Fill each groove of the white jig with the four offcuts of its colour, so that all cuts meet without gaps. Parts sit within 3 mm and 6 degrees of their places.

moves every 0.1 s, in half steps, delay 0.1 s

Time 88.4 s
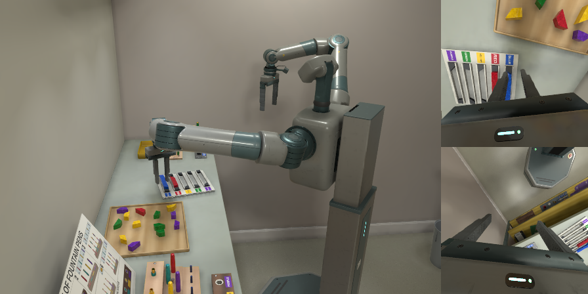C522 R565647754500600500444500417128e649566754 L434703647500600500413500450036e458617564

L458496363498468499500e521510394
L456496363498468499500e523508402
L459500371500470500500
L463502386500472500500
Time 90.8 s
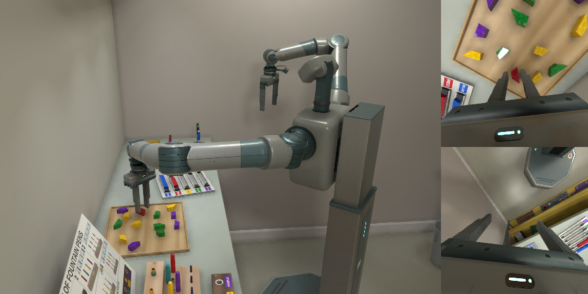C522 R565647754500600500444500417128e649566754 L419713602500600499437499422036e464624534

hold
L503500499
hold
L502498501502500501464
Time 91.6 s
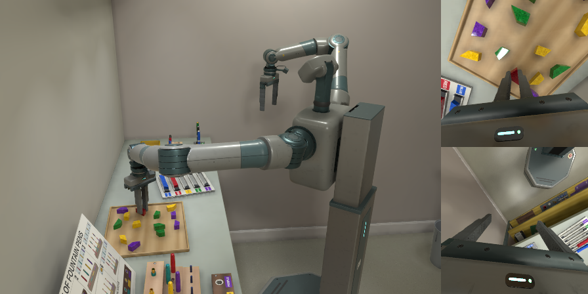C522 R565647754500600500444500417128e649566754 L419716602500600500437500422019e464625533

hold
L501488498
L501474498
L502458501e500478504
L503448504500498500500
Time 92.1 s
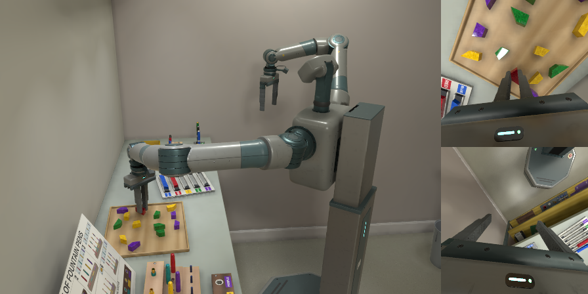C522 R565647754500600500444500417128e649566754 L419713602500600500437500422019e464625533

L506452514498488499500
L509464527498474499500
L515476547500456500500
L519482565500442500500
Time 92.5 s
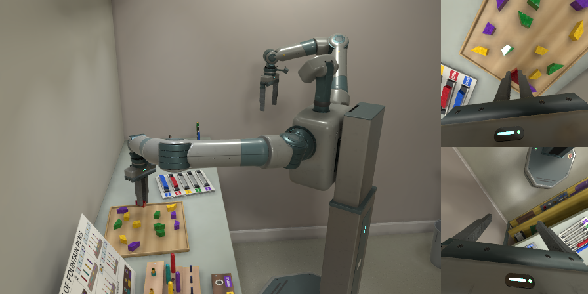C522 R565647754500600500444500417128e649566754 L420706605500600500444500417019e464621534

L523484580500430500500
L526488588500422500500e480482573
L526490593502416501500e481484575
L526492593502414501500e484480579
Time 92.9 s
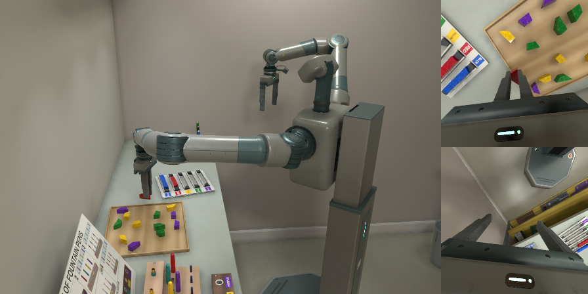C522 R565647754500600500444500417128e649566754 L423704618500600499482499402019e461618543

L526492593502414501500
L526494593502414501500
L526494593500414500500
L528496594501414498500
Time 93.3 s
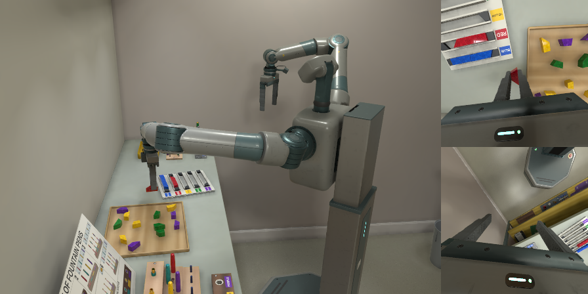C522 R565647754500600500444500417128e649566754 L427703632500600499526500403019e459615556

L526496593502414501500
L526496593502414501500e498488590
L526494593502414501500
L526494593502414501500
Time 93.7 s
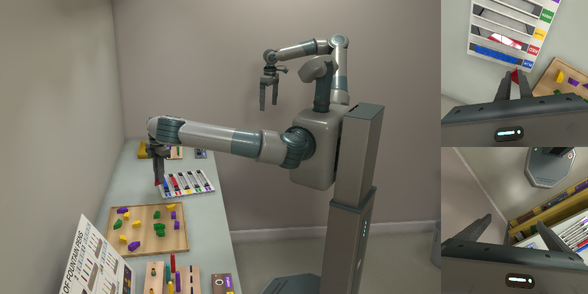C522 R565647754500600500444500417128e649566754 L431703648500600499569499428019e458614571

L526494593502414501500
L526496593502414501500
L525498595502414501500
L526500593500416500500e518498600
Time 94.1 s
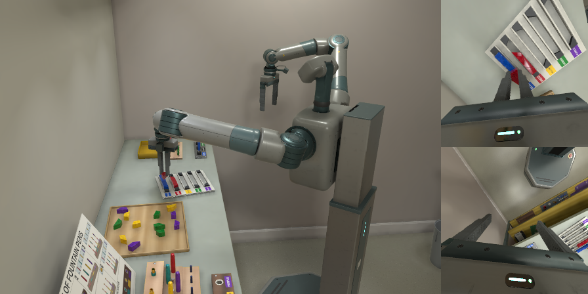C522 R565647754500600500444500417128e649566754 L435702666500600500597500476019e459612586

L522502582500424500500e519498592
L519504570502436501500
L514506549502452501500
L511510532502468501500
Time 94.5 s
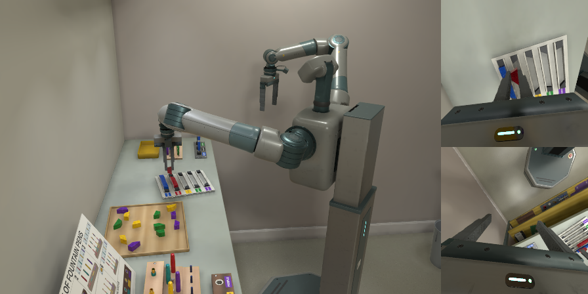C522 R565647755500600500444500417128e649566754 L439703681500600500598500519019e461611601

L505512516500482500500
L504514506
L500510500
hold
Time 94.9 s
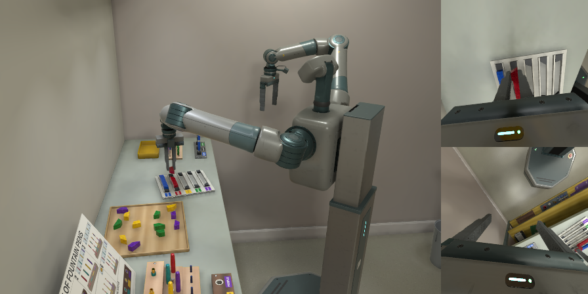C522 R565647754500600500444500417128e649566754 L440705684500600500596500529019e463612606

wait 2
L502498496
hold
L502502496
L501508494
L502516492
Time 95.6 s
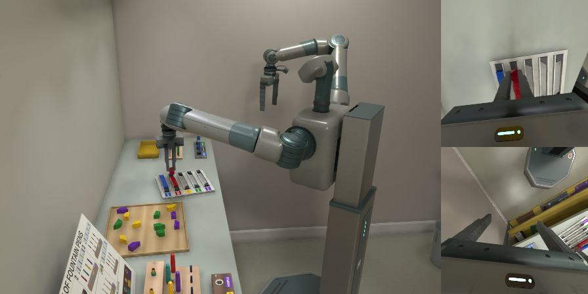C522 R565647754500600500444500417128e649566754 L440706684500600500596500530019e462613606

L502518492
L504516493
L504512493
L503512495
